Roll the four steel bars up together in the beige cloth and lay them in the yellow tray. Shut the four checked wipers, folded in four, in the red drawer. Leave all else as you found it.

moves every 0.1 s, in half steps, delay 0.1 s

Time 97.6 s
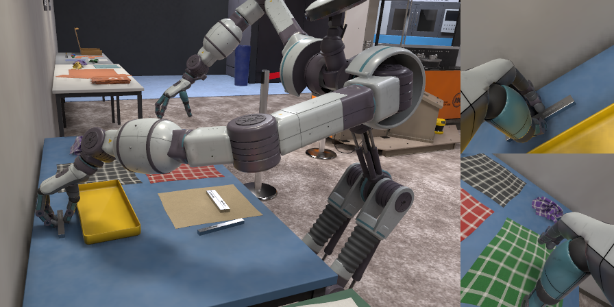C520 R441620702501600500407501463119t521486652i530630654m506630655e544485720 L383648497495600498593505537011t522459653i530428655m505427655e516576464

L525502431
L526502433e533498453
L526502433e533492453
L524502433e532494456
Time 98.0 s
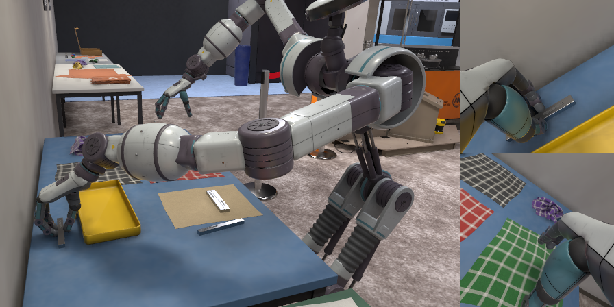C520 R441620702501600500407501463119t521486652i530630654m506630655e544485720 L389648483495600498593505537011t522459653i530428655m505427655e523575454

L524502433e534498460
L525502435e535498461
L525502435e533496462
L524502433e534496464
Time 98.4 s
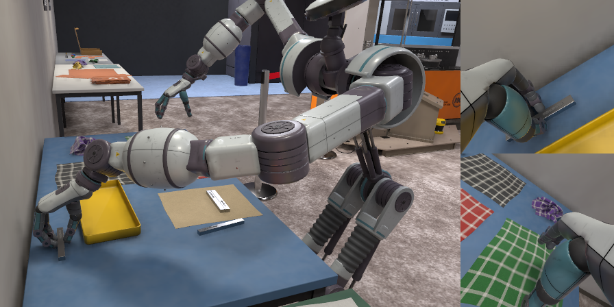C520 R441620702501600500407501463119t521486652i530630654m506630655e544485720 L395648469495600498593505537011t522459653i530428655m505427655e530575446

L524502433e535496466
L525502435e536500468
L525502437e536498468
L526502439500504500500e536496468
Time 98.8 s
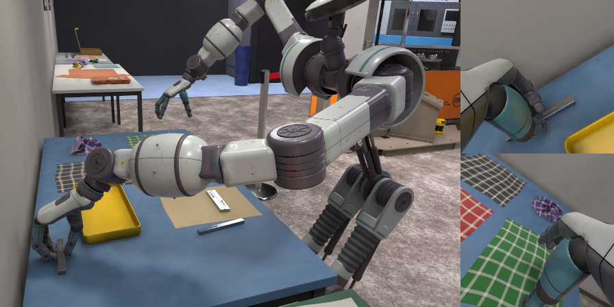C520 R441620702501600500407501463119t521486652i530630654m506630655e544485720 L400648456495600498593505537011t522459653i530428655m505427655e538574439

L532502445500510500500e541494465
L535500452500518500500
L538500458500522500500
L538502464500522500500
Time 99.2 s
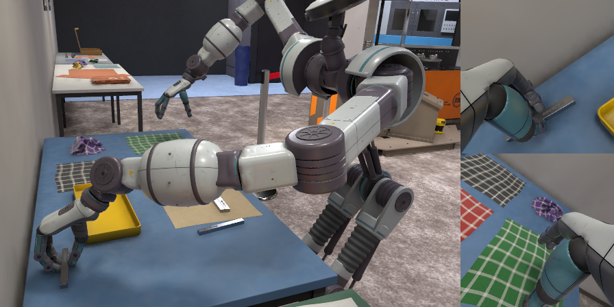C520 R441620702501600500407501463119t521486652i530630654m506630655e544485720 L408648445495600499596505526011t522459653i530427655m505427655e547573431

L539500479500524500500
L539500493500526500500
L538502500500528500500
L538502502502528499500e534494477
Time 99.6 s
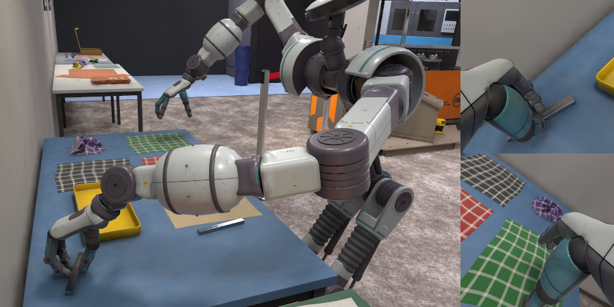C520 R441620702501600500407501463119t521486652i530630654m506630655e544485720 L417649443495600499600506505011t522459653i530427655m505427655e556573425

L538502502502528499500e533492480
L539502499502528499500
L538502500502528499500
L538502500502528499500
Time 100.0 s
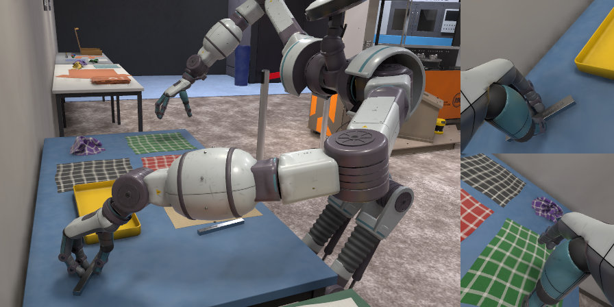C520 R441620702501600500407501463119t521486652i530630654m506630655e544485720 L424649443495600500599505487011t522459653i530427655m505427655e563572422

L540502501502528499500
L540502501502526499500
L540502505500526500500
L541502512500528500500
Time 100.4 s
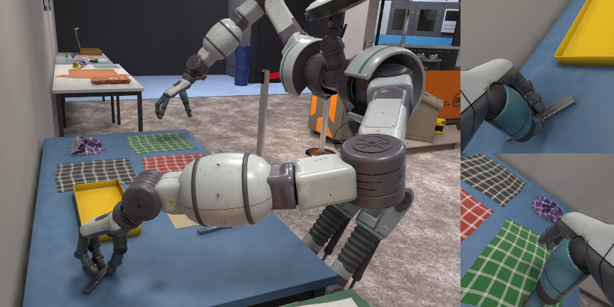C520 R441620702501600500407501463119t521486652i530630654m506630655e544485720 L433649444494600501594506467011t522459653i530427655m505427655e570574419

L543502517502528499500e526504490
L544502519501528497500e523502492
L543502521501528497500e521504492
L543502521502528499500
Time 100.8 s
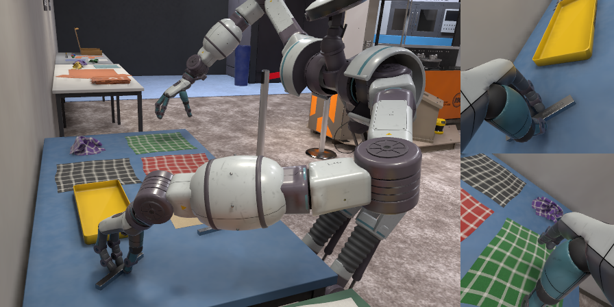C520 R441620702501600500407501463119t521486652i530630654m506630655e544485720 L442649448495600502585505448011t522459653i530427655m505427655e575574417

L544502519502526499500
L544502519501526497500
L543502520501528497500
L543502520500528500500
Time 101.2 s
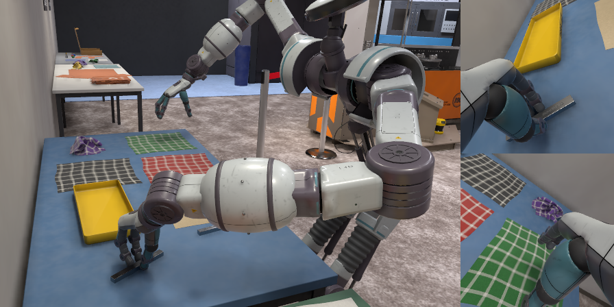C520 R441620702501600500407501463119t521486652i530630654m506630655e544485720 L452649453496600503573505432011t522459653i530427655m505427655e580576415

L543502521500528500500e515500495
L541502521501526497500
L525502510501516497500
L508502503
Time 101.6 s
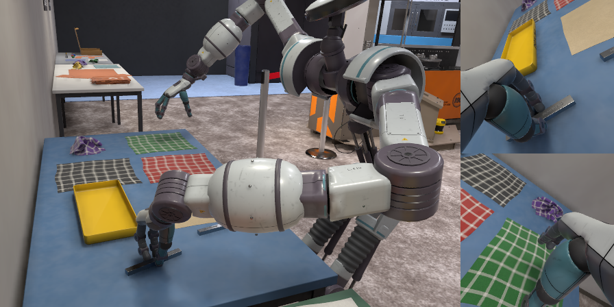C520 R441620702501600500407501463119t521486652i530630654m506630655e544485720 L460649457497600504560505421011t522459653i530427655m505427655e583576415

hold
L500502500
L504502503
L521502517500504500500
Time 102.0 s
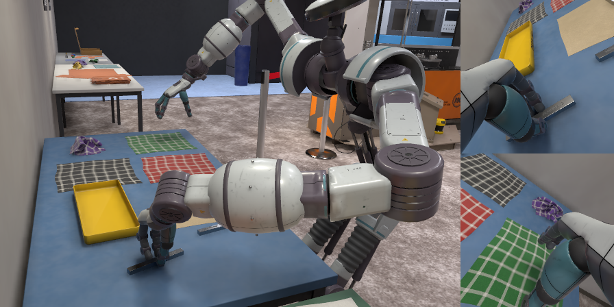C520 R441620702501600500407501463119t521486652i530630654m506630655e544485720 L460649457497600504560505420011t522459653i530427655m505427655e583576415

L540502532500508500500
L550502540500508500500
L553502541500508500500e533494491
L551502542502510499500e527490492
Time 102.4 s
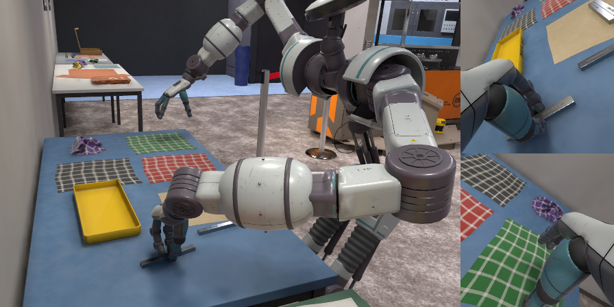C520 R441620702501600500407501463119t521486652i530630654m506630655e544485720 L469649465497600504555505417011t522459653i530428655m505427655e589576413

L551504542502510499500
L550504540502508499500
L549504539500508500500
L549504534
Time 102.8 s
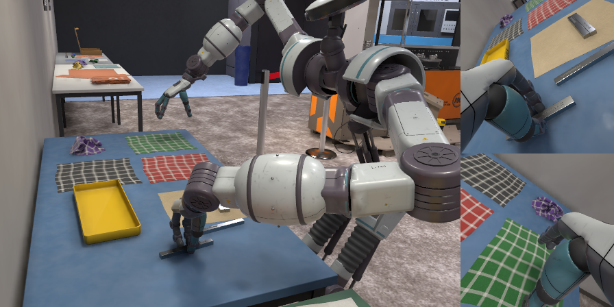C520 R441620702501600500407501463119t521486652i530630654m506630655e544485720 L481649474497600504549505413011t521459653i530428655m505427655e595575411

L549504532
L548502531
L547502529e529492495
L547504529e526486494
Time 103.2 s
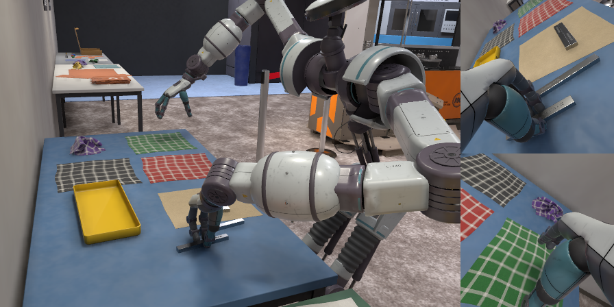C520 R441620702501600500407501463119t521486652i530630654m506630655e544485720 L491649481497600504549505413011t521459653i530428655m505427655e602573410

L545504530e527492496
L547502529e530496497
L547502529
L547502529
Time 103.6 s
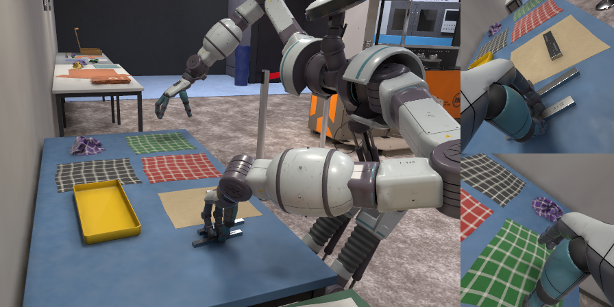C520 R441620702501600500407501463119t521486652i530630654m506630655e543485720 L501649488497600504549505413011t521459653i530428655m505427655e608572410

L543502526
L526502517
L510502506
hold
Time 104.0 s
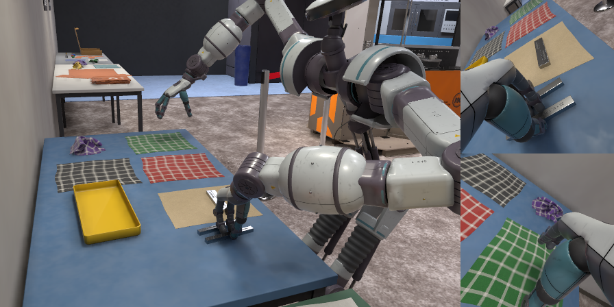C520 R441620702501600500407501463119t521486652i530630654m506630655e544485720 L506649491497600504549505413011t521459653i530428655m505427655e612571409

hold
Lt501493498i499505498
Lt500498499i500502499m500501499
Lt500501500i500499500m500499500
hold
Lt500501500i500499500m500499500
Lt500501500i500499500m500499500
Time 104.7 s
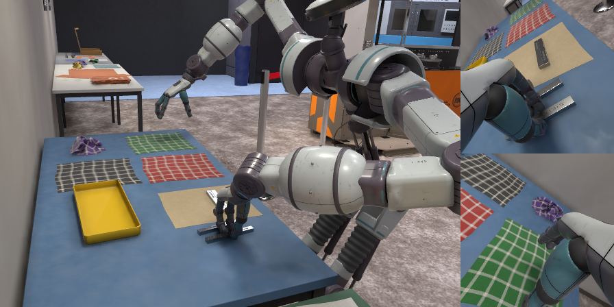C520 R441620702501600500407501463119t521486652i530630654m506630655e543485720 L506649491497600504549505413014t521461653i530426655m505425655e612571409

Lt500504500i500497500m500497500
Lt500508500i500492500m500493500
Lt500509500i500493500
Li500496500
Lt501505501
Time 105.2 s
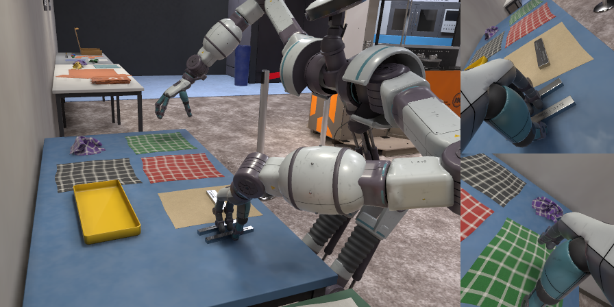C520 R441620702501600500407501463119t521486652i530630654m506630655e543485720 L506649491497600504549505413028t521467653i530419655m505419655e612571409

hold
hold
L501500497512500506500
L501498493523500511500t500502500
L504498489529498515500t501500500
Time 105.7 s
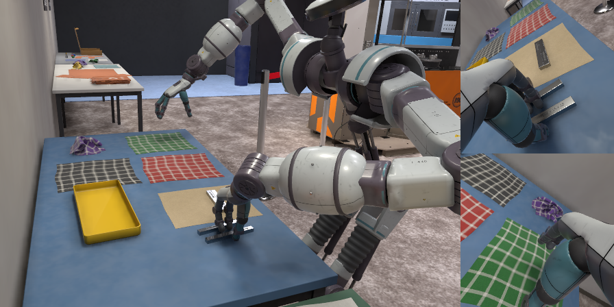C520 R441620702501600500407501463119t521486652i530630654m506630655e543485720 L506648491495599509549511414030t522469654i530419655m505418655e615572409

L504498489529498515500t500499500
L502500490527498516500t500498500
L499500494527498516500
L496502500
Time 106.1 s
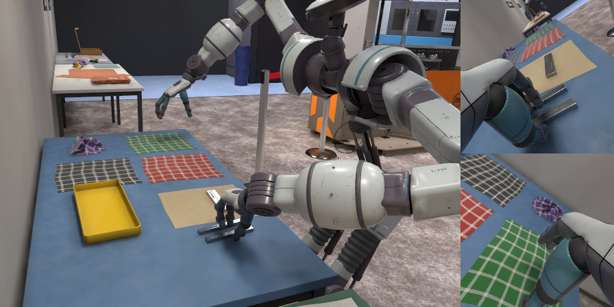C520 R441620702501600500407501463119t521486652i530630654m506630655e544485720 L506647489484594529548533419029t522468653i530419655m505418655e624573410

L491502509506500504500t499499500
L489502514
L491502513e488500499
L493502512e488500499
